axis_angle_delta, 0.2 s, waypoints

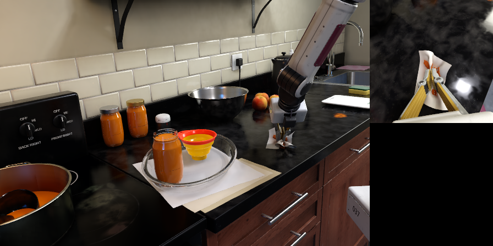R 259 -373 21, -2 -59 -80, -100 3 0, 2. Camera 509 653 409, 7 -95 -30, -100 -5 -7

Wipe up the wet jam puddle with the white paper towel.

position: -0.1 0.4 -0.2; rotation: 0.27 0.90 -0.33 0.1; gripper: 0.5
